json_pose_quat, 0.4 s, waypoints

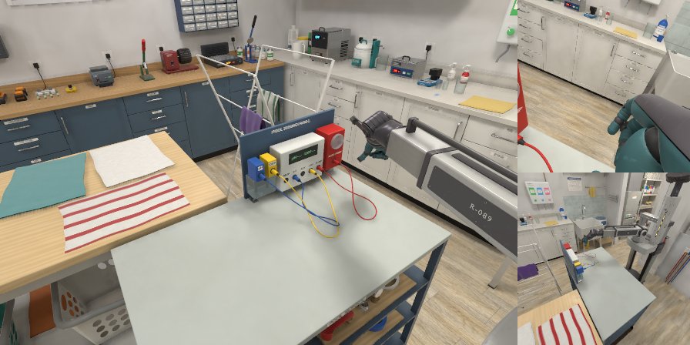R 718 -255 163, 37 4 -93, 4 -100 -3, 27, tips 16 16 107, 16 79 107, 6 36 85, -9 31 78, -19 32 70. Base. Camera 87 557 708, 74 -41 -53, -51 -86 -4
{"arm": {"position": [0.718, -0.255, 0.163], "rotation": [0.019, -0.982, -0.016, -0.188], "gripper": 0.027, "thumb": [0.016, 0.016, 0.107], "index": [0.016, 0.079, 0.107], "middle": [0.006, 0.036, 0.085], "ring": [-0.009, 0.031, 0.078], "little": [-0.019, 0.032, 0.070]}, "base": [0.000, 0.000, 0.000]}

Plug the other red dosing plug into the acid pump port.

{"arm": {"position": [0.682, -0.256, 0.183], "rotation": [0.005, -0.982, -0.013, -0.188], "gripper": 0.028, "thumb": [0.016, 0.015, 0.107], "index": [0.015, 0.080, 0.107], "middle": [0.006, 0.036, 0.086], "little": [-0.018, 0.032, 0.071]}}
